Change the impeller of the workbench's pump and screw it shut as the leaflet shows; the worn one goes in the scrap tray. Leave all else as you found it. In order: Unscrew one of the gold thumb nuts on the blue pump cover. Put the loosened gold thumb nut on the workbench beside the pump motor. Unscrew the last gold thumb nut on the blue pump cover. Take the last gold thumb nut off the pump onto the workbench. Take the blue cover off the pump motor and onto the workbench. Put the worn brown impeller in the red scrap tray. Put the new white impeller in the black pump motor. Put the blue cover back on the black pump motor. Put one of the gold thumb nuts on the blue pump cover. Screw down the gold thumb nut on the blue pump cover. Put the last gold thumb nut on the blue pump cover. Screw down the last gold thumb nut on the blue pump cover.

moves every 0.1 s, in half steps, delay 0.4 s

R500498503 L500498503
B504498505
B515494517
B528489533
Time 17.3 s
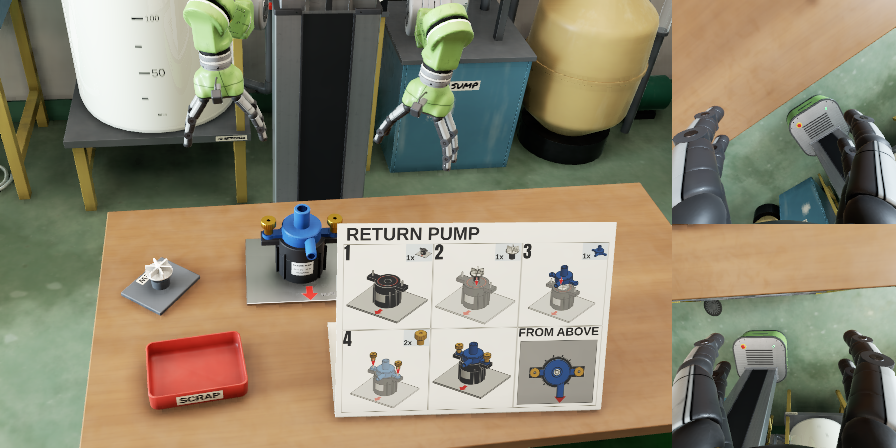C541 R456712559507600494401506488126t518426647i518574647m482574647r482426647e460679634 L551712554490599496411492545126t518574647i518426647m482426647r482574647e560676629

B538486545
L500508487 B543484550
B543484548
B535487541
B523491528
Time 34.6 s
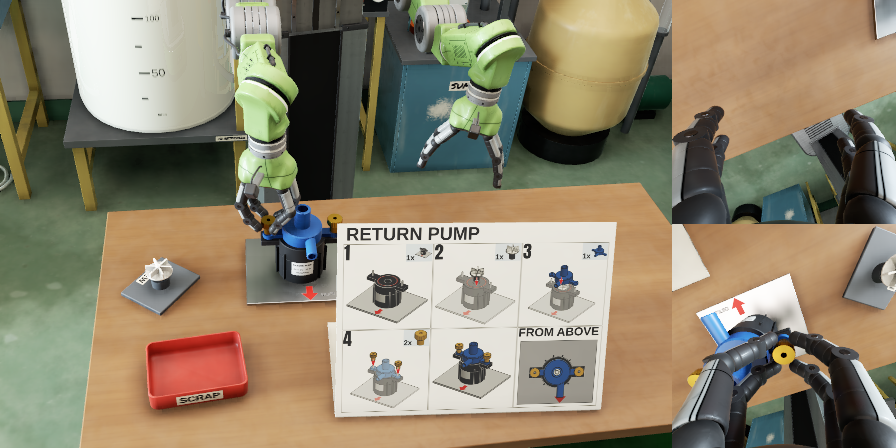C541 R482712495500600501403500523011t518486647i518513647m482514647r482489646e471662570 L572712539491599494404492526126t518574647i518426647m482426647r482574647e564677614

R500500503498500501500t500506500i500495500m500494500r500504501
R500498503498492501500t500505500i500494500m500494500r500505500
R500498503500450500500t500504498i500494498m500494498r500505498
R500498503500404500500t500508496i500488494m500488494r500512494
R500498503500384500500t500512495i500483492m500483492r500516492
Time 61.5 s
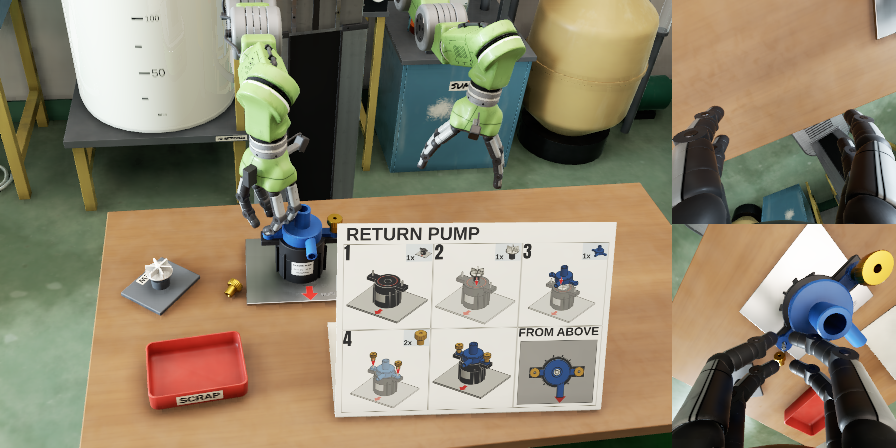C541 R483712494499600500578501437011t519486646i518513646m482514646r482487646e472662570 L572712539491599494404492526126t518574647i518426647m482426647r482574647e564676614

R462560472514490489500
R480552488505496493500
R493538501
R499522506
R504510505
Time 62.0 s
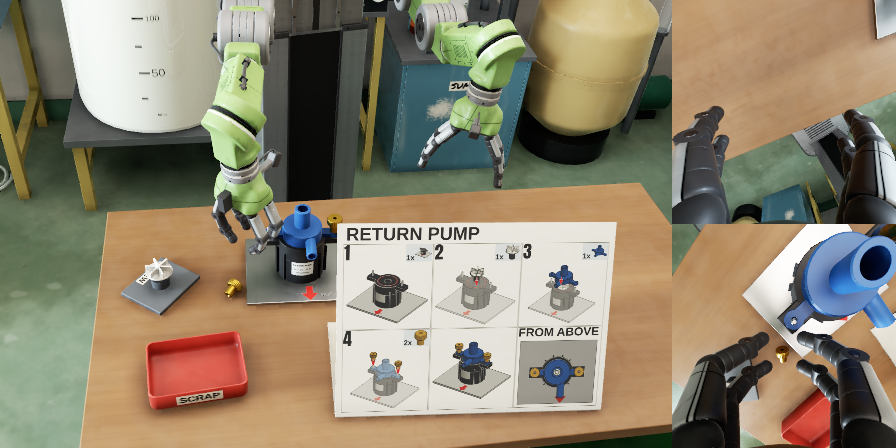C541 R472720486508599514583501444034t519474646i518524647m482525646r482476646e465659554 L572712539491599494404492526126t518574647i518426647m482426647r482574647e564676614

hold
R501500502
hold
R500502503
R500518503e500520497 Le500498497
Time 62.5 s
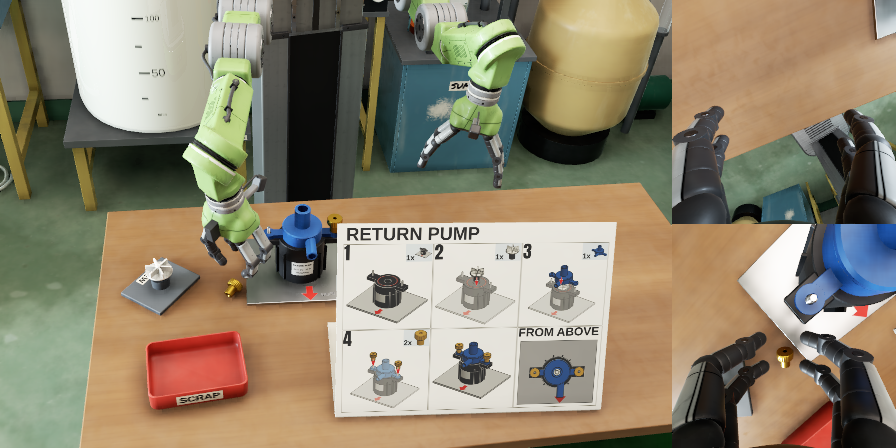C541 R471727486510598515583500445036t519474646i518526647m482526646r482474646e464663554 L572712539491599494404492526126t518574647i518426647m482426647r482574647e564676614

R501536504498498501500
R501540504
R501532502
R501524502
R500514503
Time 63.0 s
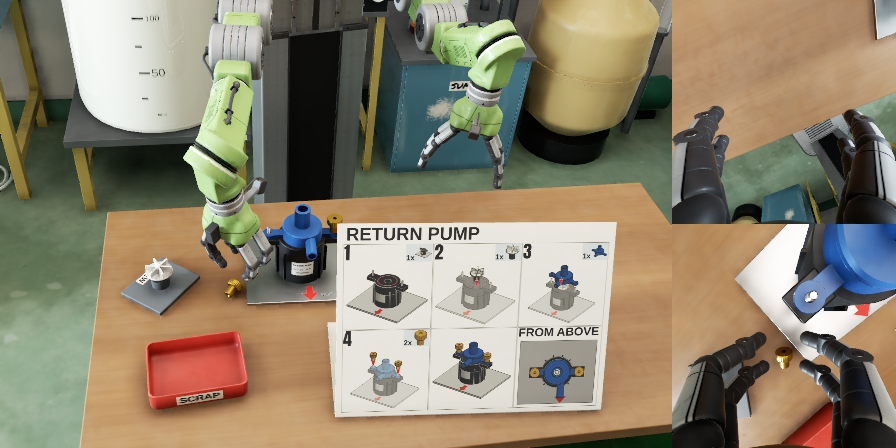C541 R471731485510598515584500445036t519474646i518526647m482526646r482474646e464666554 L572712539491599494404492526126t518574647i518426647m482426647r482574647e564676614

R501506504
Rm500501501
hold
Rm500502501
Rt500502500i500497500m500499501r500503500
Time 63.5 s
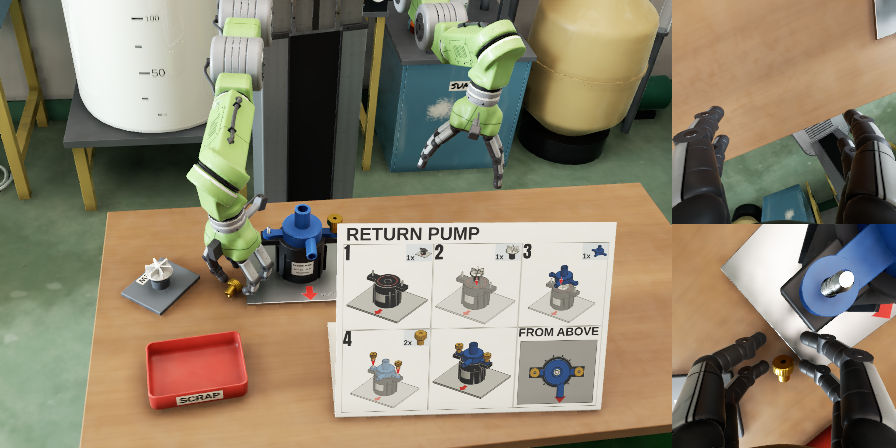C541 R471737485509599514584500446036t519474646i518526647m482525646r482474646e465669554 L572712539491599494404492526126t518574647i518426647m482426647r482574647e564676614

Rt500508500i500492500m500494501r500508500
Rt500507500i500495500m500496501r500505500
Rt500504499i500494498m500494499r500506498
Rt500507497i500489496m500490497r500511496
Rt500508497i500487495m500488496r500514495
R500498503i500490497r500513496
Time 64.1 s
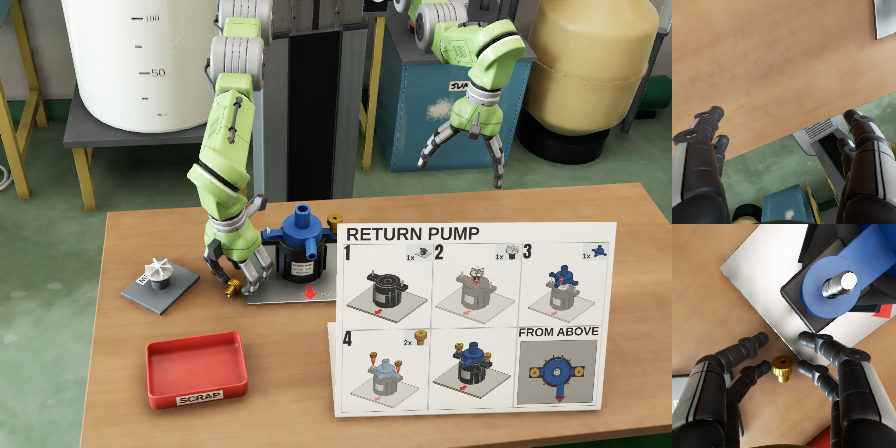C541 R471737485509599514584499446027t519478647i518522647m482521646r482478647e465669554 L572712539491599494404492526126t518574647i518426647m482426647r482574647e564676614

hold
hold
hold
hold
hold
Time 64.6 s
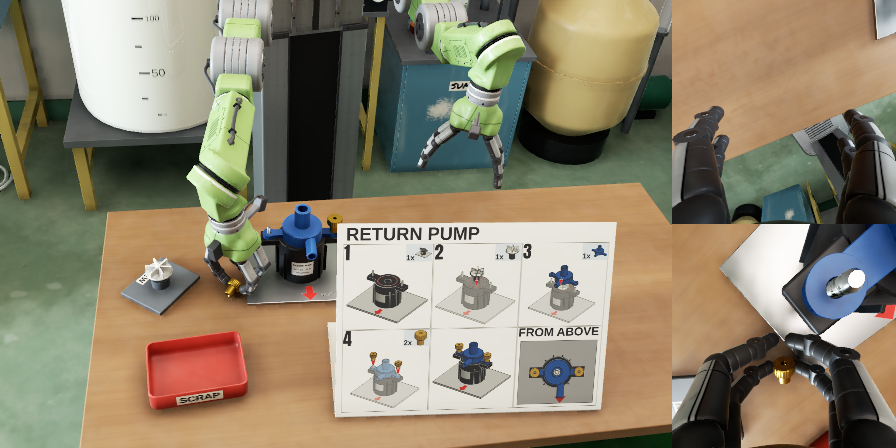C541 R471738485509599514584500446003t519488643i518507642m482518645r482481646e465670554 L572712539491599494404492526126t518574647i518426647m482426647r482574647e564676614

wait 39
R501492504
R501482504
R501472502
R500468503e501490494 Le500498497
R501470502e501490494
R500478503e501490494
R501486504e501492494
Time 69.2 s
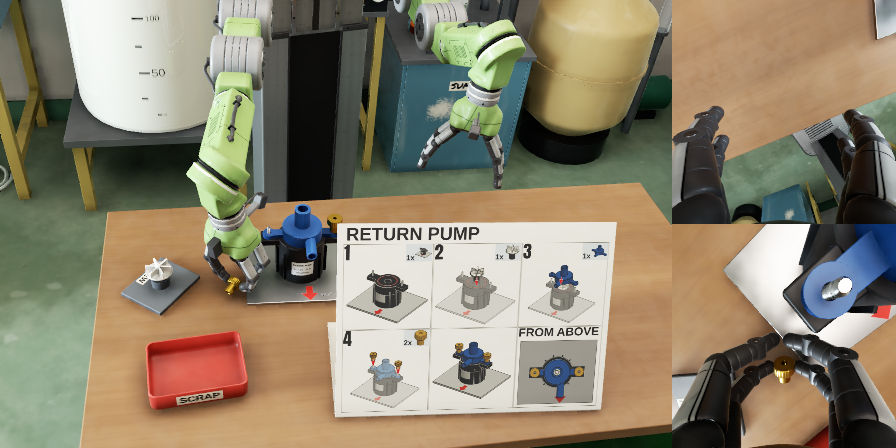C541 R471736485509599514584500446002t519488643i518507642m482519646r482481646e465669554 L572712539491599494404492526126t518574647i518426647m482426647r482574647e564676614

Re501498494
hold
hold
hold
hold
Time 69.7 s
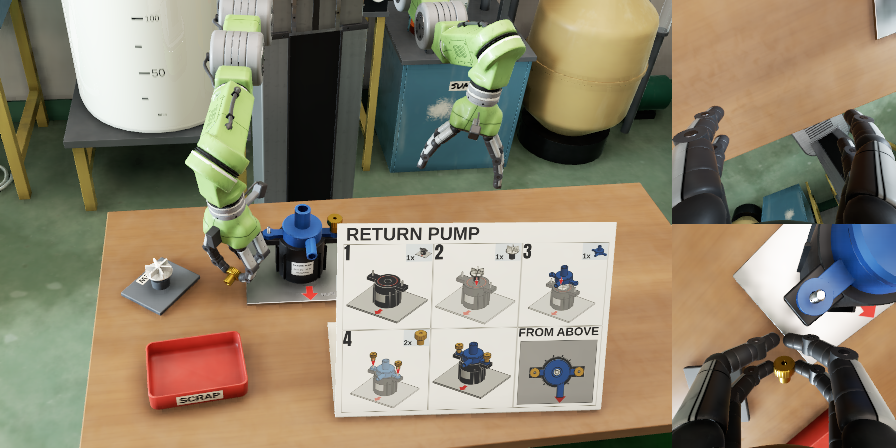C541 R471731485509599514584500446002t519488643i518507642m482519646r482481646e465667554 L572712539491599494404492526126t518574647i518426647m482426647r482574647e564675615

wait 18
R491486515497514490500
R481478531492530478500
R476480537492540471500
R478486536492546465500
R478490530496548460500
R481494528501548456500
R483496527505546455500
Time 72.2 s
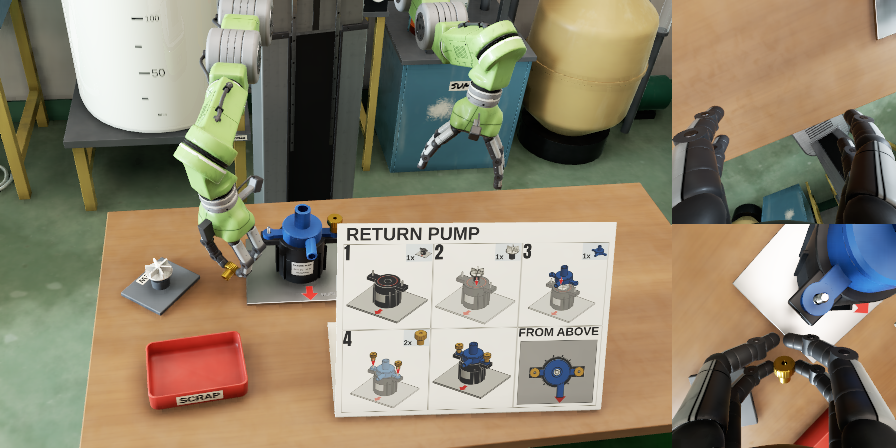C541 R469728489521597508575490434002t519488643i518507642m482519646r482481646e459669563 L572712539490599495404492526126t518574647i518426647m482426647r482574647e564675615

R483498527507544454500
R483498527508540453500
R481498528512538452500e477520532
R484500528516536449500
R484504528517532448500
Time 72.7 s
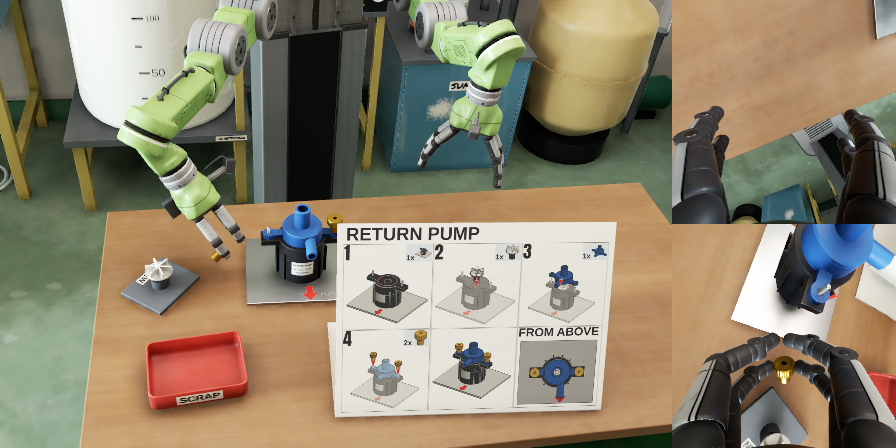C541 R464726496556582490531468410002t519488643i518507642m482519646r482481646e451673577 L572712539491599495404492526126t518574647i518426647m482426647r482574647e564675614

R483504529517528448500
R481508531519526447500
R481514533520522448500
R480522536518516455500
R486528527512508473500
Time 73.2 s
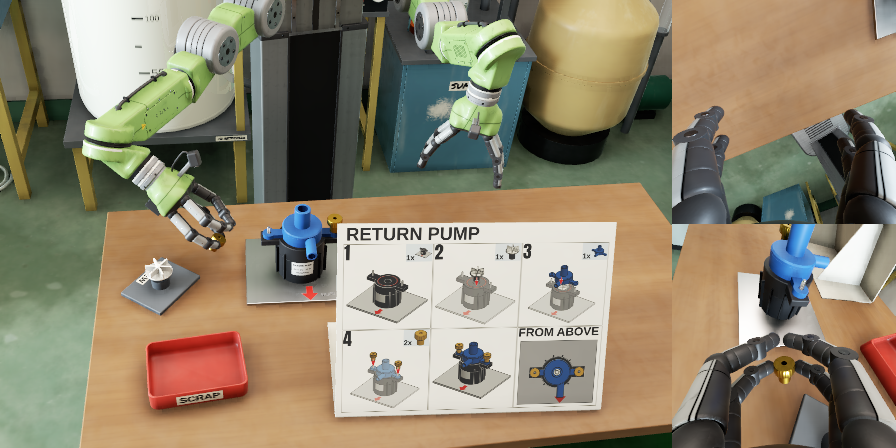C541 R460725502582552475485477404002t519488643i518507642m482519646r482481646e445677584 L572712539491599494404492526126t518574647i518426647m482426647r482574647e564675614

R494530512
R501524504
R503516503
R501506502
hold
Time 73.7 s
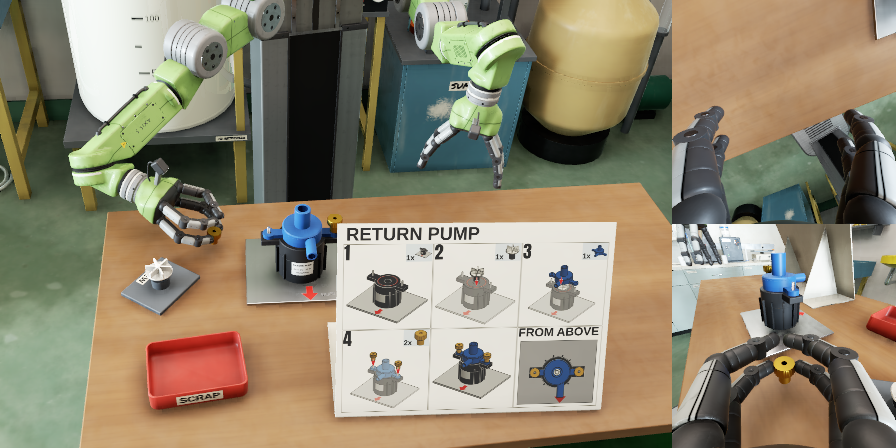C541 R456730509592524467466500406002t519488643i518507642m482519646r482481646e439681585 L572712539491599494404492526126t518574647i518426647m482426647r482574647e564675614

hold
hold
hold
hold
hold
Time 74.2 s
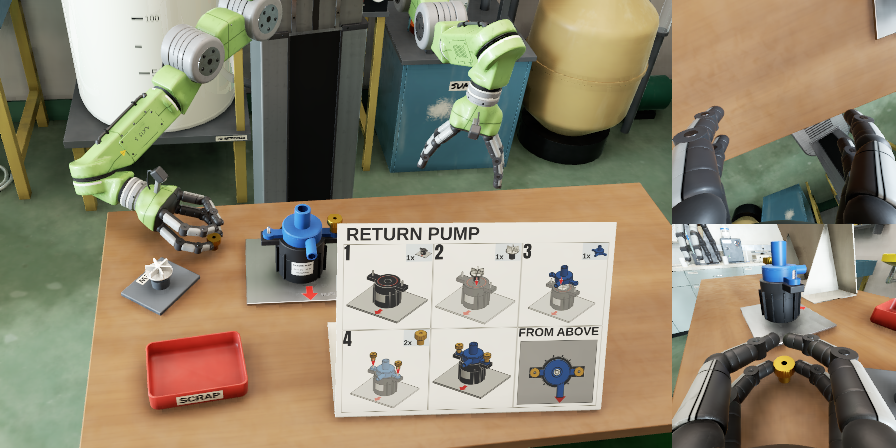C541 R456733509592524468467500406002t519488643i518507642m482519646r482481646e439682584 L572712539491599494404492526126t518574647i518426647m482426647r482574647e564675614

hold
hold
hold
hold
hold
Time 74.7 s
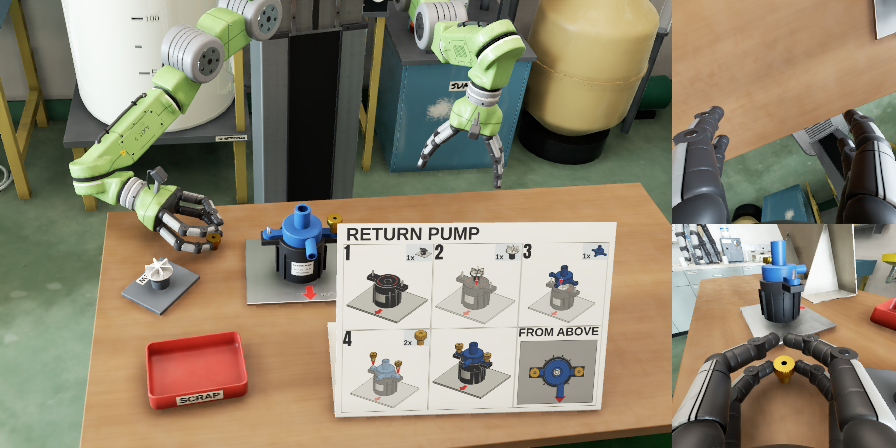C541 R455733509591524467467500406002t519488643i518507642m482518646r482481646e439682584 L572712539491599494404492526126t518574647i518426647m482426647r482574647e564675614

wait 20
Rt500499500
Rt500496501i500505502m500493498r500507498e503506503
R503502503t500489503i500514504m500502500r500498500
Rt500485503i500520504m500509501r500492501
Rm500510501r500491501
Rr500492501
Rm500504500r500496500
Rm500501500r500499500
R501496504
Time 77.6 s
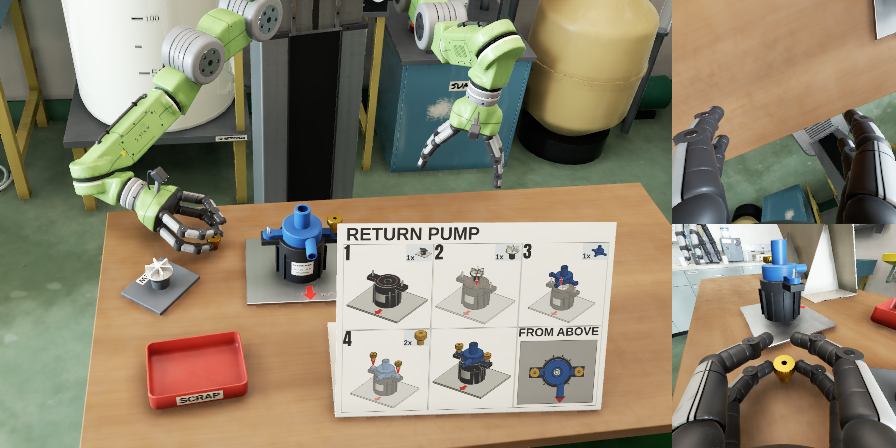C541 R456734509591524468467500406029t519476646i518521646m482523646r482477646e439683584 L572712539491599494404492526126t518574647i518426647m482426647r482574647e564675614

R500490503e504508505 Le500498497
R501480502e506506508
R501470502e509506511 Le502498499
R503464503e509506511 Le502496499
R503466503e508504509
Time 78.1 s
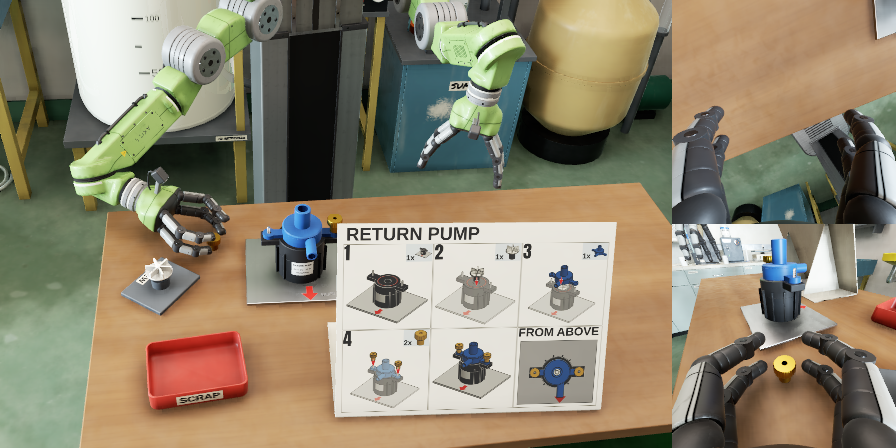C541 R456734509591524468467500406039t519472647i518527646m482528646r482472647e440684585 L572712539491599494404492526126t518574647i518426647m482426647r482574647e564675614

R503472503e505502506 Le502498499
R500484503
hold
R501498502
hold
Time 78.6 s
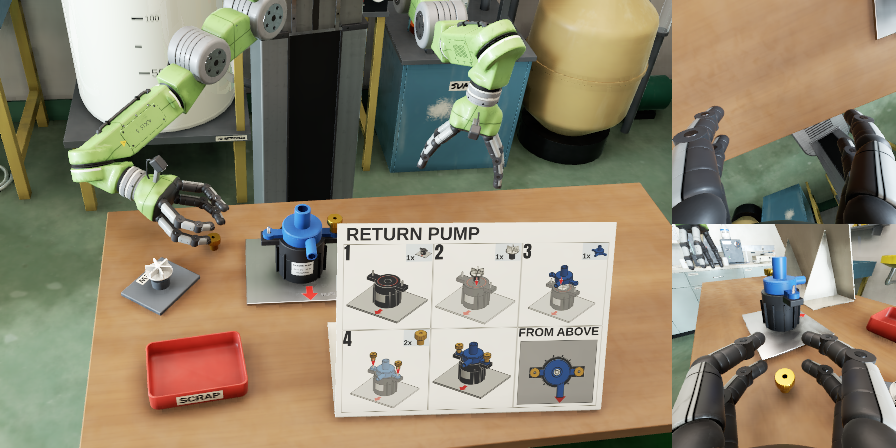C541 R456726509591525467467500406039t519472647i518527646m482528646r482472647e442685588 L572712539491599494404492526126t518574647i518426647m482426647r482574647e564675615

hold
hold
R521484501505500503500t500505500i500495500m500495500r500506500
R542470497512502508500t500511500i500490500m500489500r500511500
R559456496523506520500t500511500i500489500m500488500r500512500
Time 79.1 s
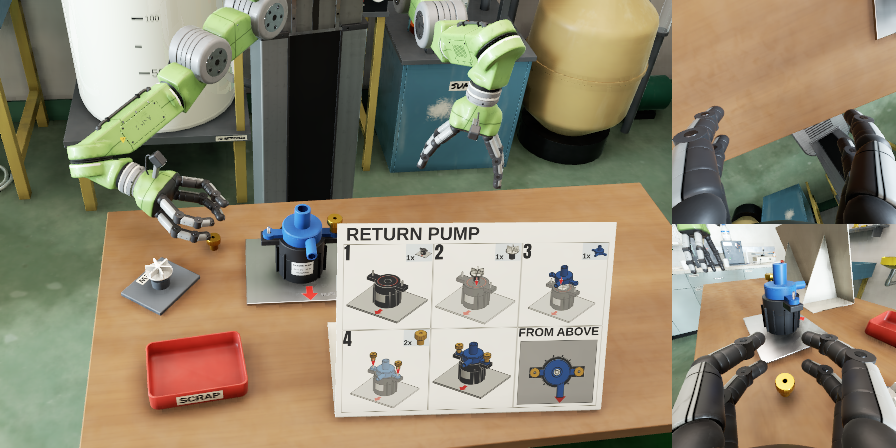C541 R456725509591524468467500406039t519472647i518527646m482528646r482472647e442684588 L572712539491599494404492526126t518574647i518426647m482426647r482574647e564675615

R564448497535510531500t500502499i500497499m500496499r500504499
R562444497540514534500t500507498i500490497m500490497r500511497
R556448496542516536500t500502500i500497500m500497500r500502500
R552452494540518537500t500505499i500494499m500494499r500506498
R550456496537520537500t500507498i500490497m500489497r500511496
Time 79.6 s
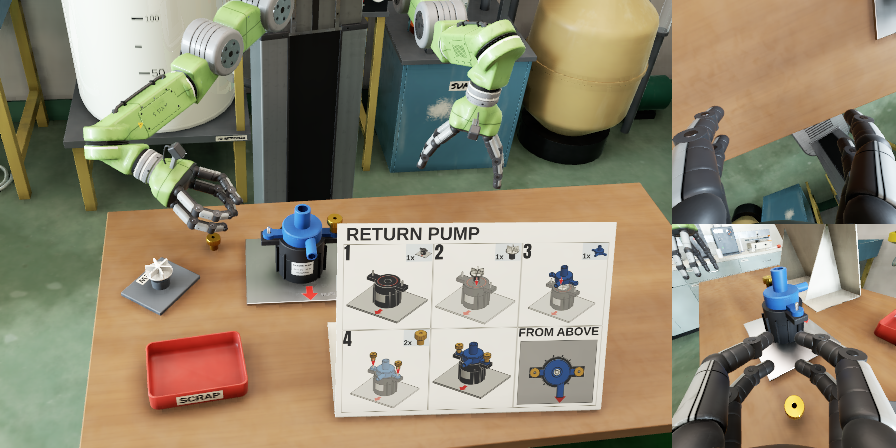C541 R467717508585542470462511408019t519482646i518518646m482518646r482482647e451680594 L572712539491599495404492526126t518574647i518426647m482426647r482574647e564675615

R550458496537522537500t500499500i500501500m500500501r500500501
R550458496536526538500t500503499i500496499m500495498r500505499
R553458496533528541500t500495502i500507503m500507502r500492503
R556460496531528542500m500505502
R559462494528530542500
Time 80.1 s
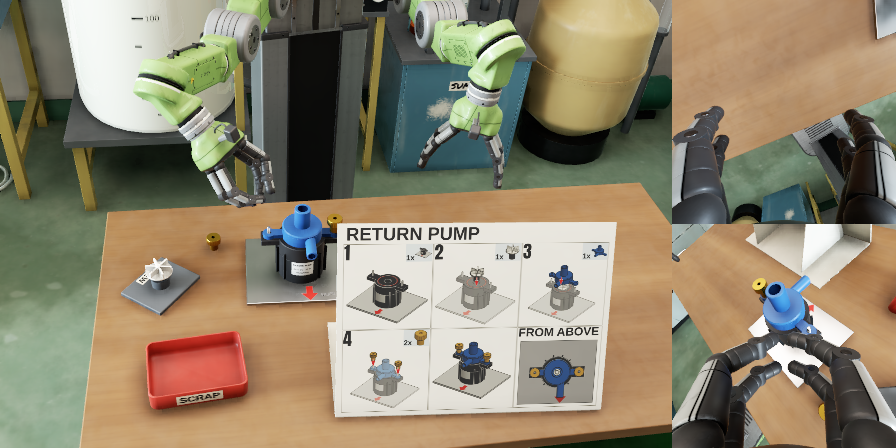C541 R479707506563575477442525422004t519489644i518509644m482509644r482492643e458677595 L572712539491599494404492526126t518574647i518426647m482426647r482574647e564675614

R565466491525532541500i500502501m500503501
R576476493521530542500e565450443
R582484493517528540500e574454446
R573500495508520527500e558468464 Le502506496
R556514499503510510500e536488481
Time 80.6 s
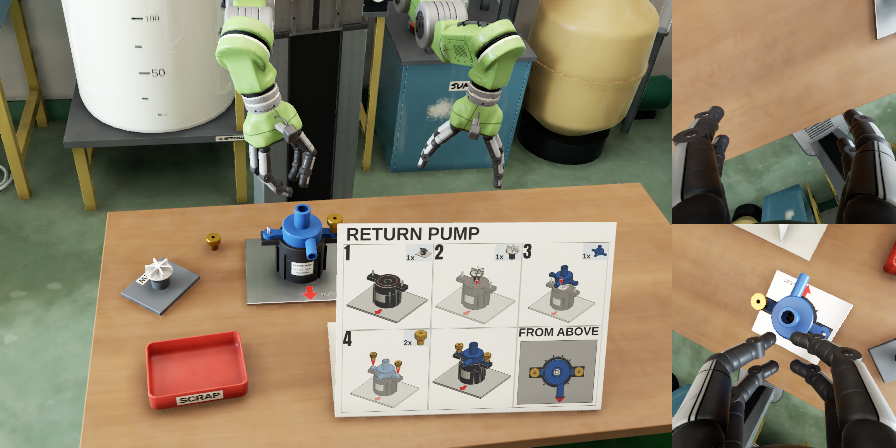C541 R494697504521597493414515451015t519484646i518515646m482515647r482485646e470665580 L572712539491599494404492526126t518574647i518426647m482426647r482574647e564675615

R534522501e521506491
R518512501e509504495
R504508502
hold
R500500503500500500500
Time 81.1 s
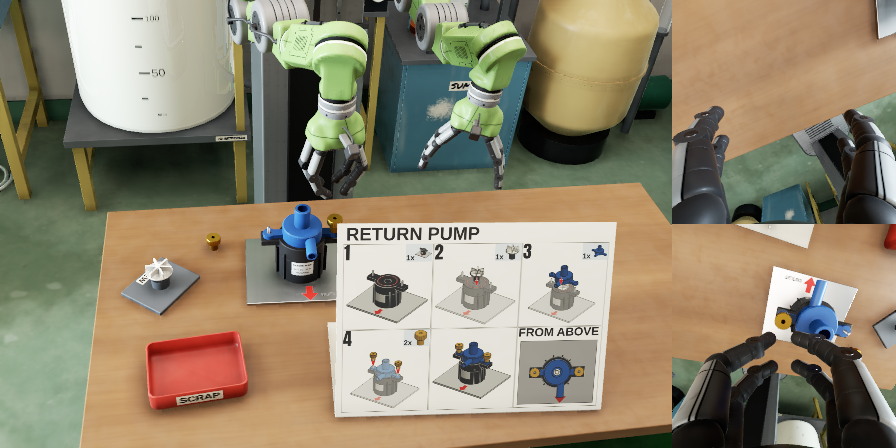C541 R510698503500600501406500465015t519484646i518515647m482516646r482485646e482658572 L572712539491599494404492526126t518574647i518426647m482426647r482574647e564676614

hold
hold
R498510488498524501500
R498524478498548501500
R498536478500552500500
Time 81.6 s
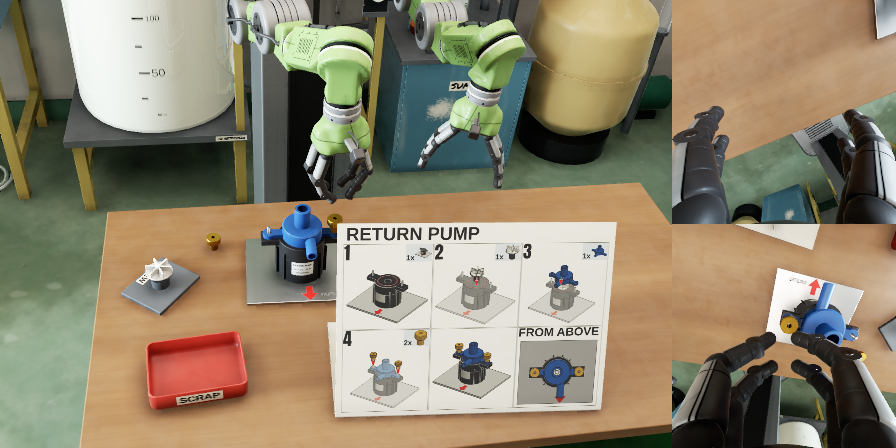C541 R512699503500600500406500465015t519484646i518515647m482516646r482485646e483658571 L572712539491599494404492526126t518574647i518426647m482426647r482574647e564675614

R499540483499544498500
R498538491497526500500
R497528500497510500500
R498518504
R501512504500500500500
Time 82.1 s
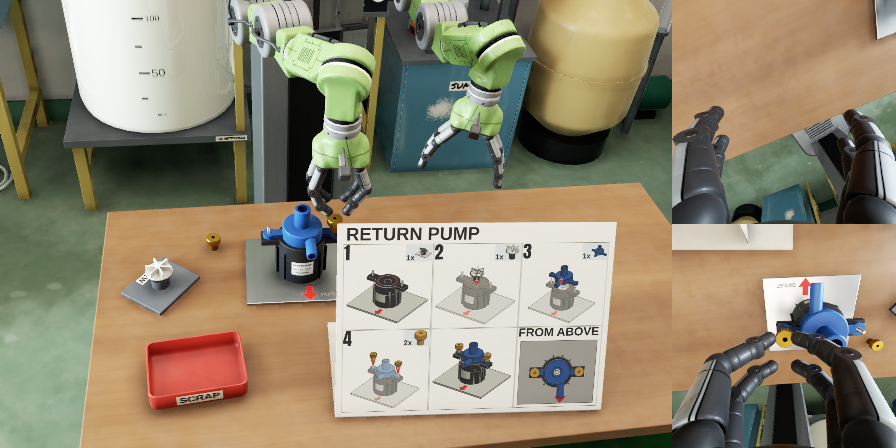C541 R512705498500600501400500494015t519484646i518515647m482516646r482485646e484659569 L572712539491599494404492526126t518574647i518426647m482426647r482574647e564675614

R500506503
R500502503
hold
hold
Rt500502500i500497500m500498500r500502500
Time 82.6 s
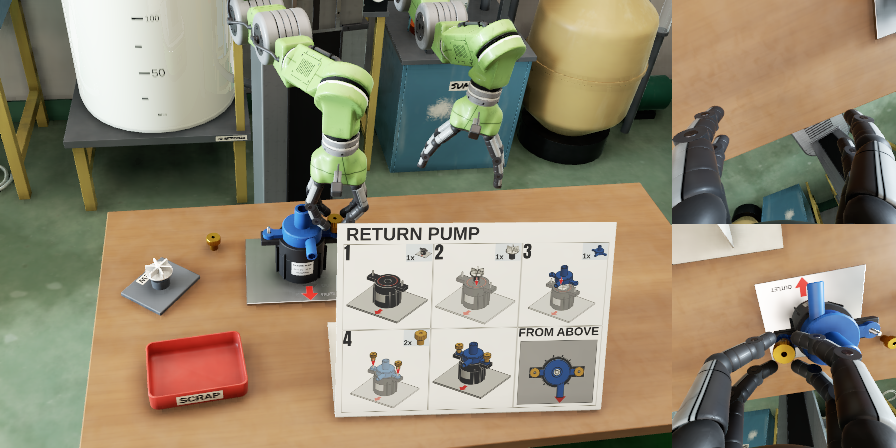C541 R511712498500600500400500503015t519484646i518515647m482516646r482485646e484662569 L572712539491599494404492526126t518574647i518426647m482426647r482574647e564675615

Rt500504500i500495500m500495500r500504500
Rt500504500
Rt500504500i500495500m500495500r500504500
Rt500504500i500495500m500495500r500504500
Rt500504500i500495500m500495500r500504500
Rt500504500i500499500m500495500r500504500
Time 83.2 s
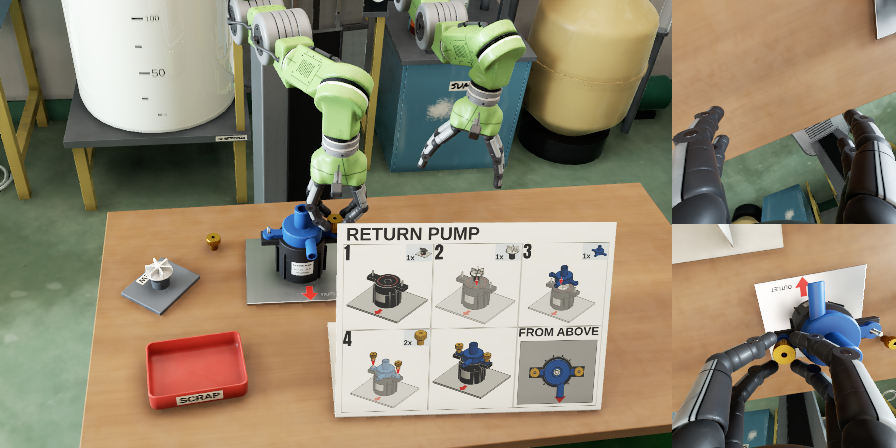C541 R511712498500600500400500502011t519486646i518513647m482514646r482486646e484663569 L572712539491599494404492526126t518574647i518426647m482426647r482574647e564675614

Rt500504500m500495500r500505500
Rt500502499i500494498m500496498r500504498
Rt500506497i500486494m500489494r500511495
Rt500511494i500479490m500482490r500517491
Rt500513494i500478489m500480490r500520490
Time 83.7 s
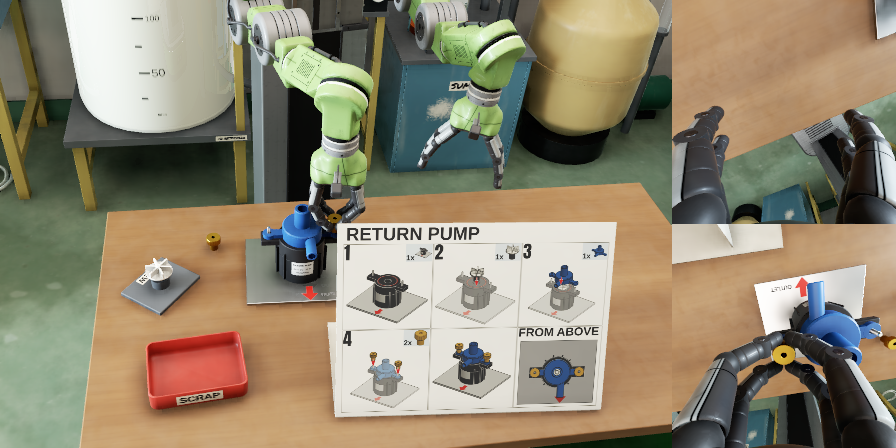C541 R511712498500600500400500502000t519492647i518509647m482507647r482491647e484663569 L572712539491599494404492526126t518574647i518426647m482426647r482574647e564675614

R501496502500492500500m500481490r500519490
R501496502500450500500e502514493 Le500498497
R501496502499406498500t499512494
R500496503499386498500
R501496502500380500500r500516492
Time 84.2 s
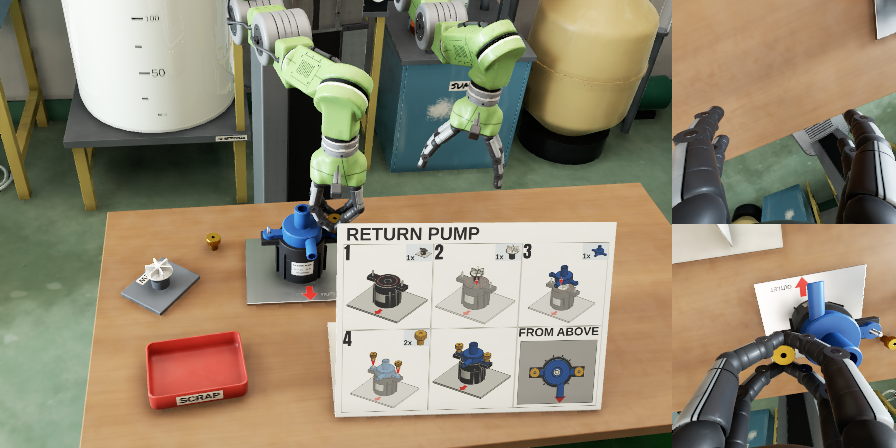C541 R511712498500600500400500502000t519495646i518505646m482505646r482494646e484663569 L572712539491599494404492526126t518574647i518426647m482426647r482574647e564675614

R501498502500380500500
R500498503500380500500
R500498503500380500500
R500498503500380500500i500481490e501504494
R500498503500380500500
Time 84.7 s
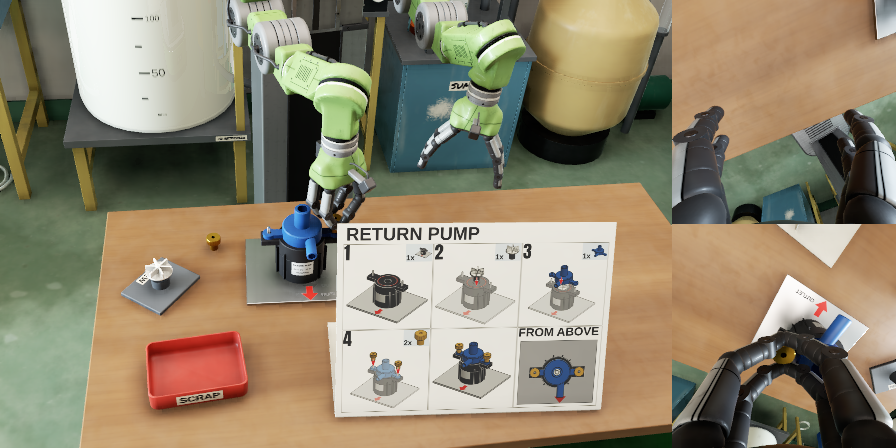C541 R511712498500600500437500422000t519497645i518504646m482502645r482496645e484668568 L572712539491599494404492526126t518574647i518426647m482426647r482574647e564675615

R500498503500380500500e503500495
R500498503500380500500m500484491e503496495
R500498503500380500500e503496497
R500498503500380500500e503498497
R500498503500382500500e503500497
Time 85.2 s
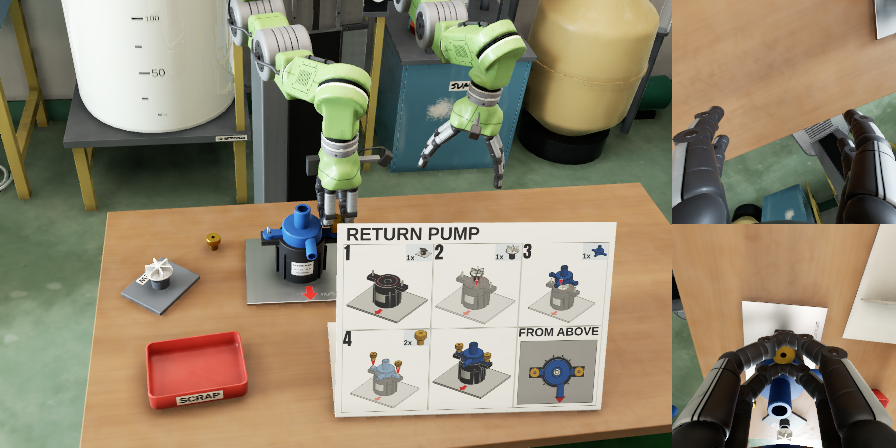C541 R511712497500600500542500409000t519497645i518504646m482502645r482496645e484670567 L572712539491599494404492526126t518574647i518426647m482426647r482574647e564675615

R500498503500380500500e505500496
R500498503498380501500e503500497
R500498503500380500500e503498497
R498498501500380500500e502498496
R498498501500380500500e500500497
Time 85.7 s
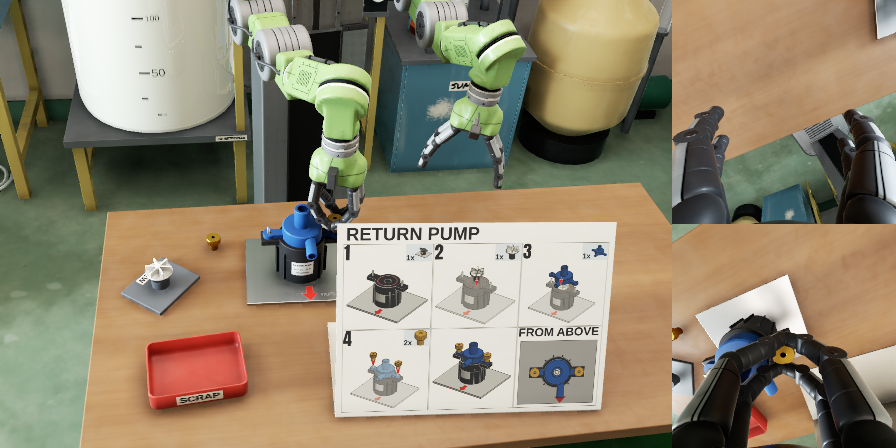C541 R512712498500600500599500487000t519497645i518504646m482502645r482495646e484670567 L572712539491599494404492526126t518574647i518426647m482426647r482574647e564675615

R498498501500380500500e502502499
R498498501500380500500e500500500
R498498501499380498500e502500499
R498500501499378498500e500502500
R500500503500380500500i500480489
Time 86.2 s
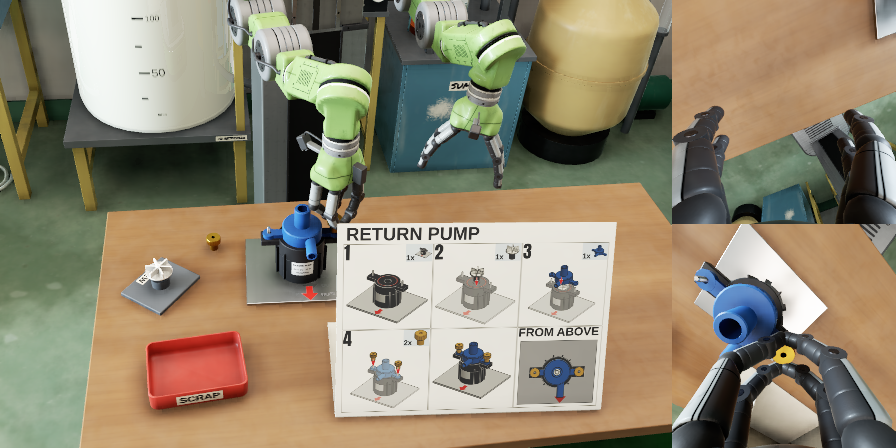C541 R511712498500600501555500583000t519497645i518504647m482502645r482495646e484670567 L572712539491599494404492526126t518574647i518426647m482426647r482574647e564675615

R500498503500380500500
R501500502499390498500
R501500502499430498500
R500498503500474500500
hold
